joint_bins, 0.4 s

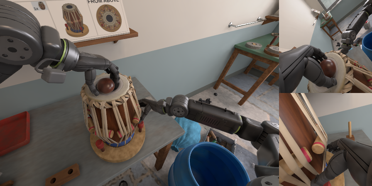R joints 36 59 -53 121 68 -29 61, 466 -85 848, -11 81 -57, 99 14 1, 81, tips 13 -11 103, 18 89 104, 3 90 105, -10 90 102, -24 88 85. L joints 90 36 -57 121 88 -78 27, 415 8 1071, 7 -12 -99, -50 85 -13, 55, tips 13 -5 104, 18 -73 105, 3 -73 105, -10 -73 102, -23 -75 92. Torso joints 613. Base. Head -14 43. Camera 134 -21 1289, 71 -18 -68, -24 -97 0

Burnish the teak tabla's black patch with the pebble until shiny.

128 128 128 128 128 128 128 255 128 128 128 128 128 128 128 128 128 128 128 128 128 128 128 130 128 126 127 129 129 128 144 128 123 128 128 132 128 128 132 128 128 132 128 128 132 128 128 128 128 128 128 128
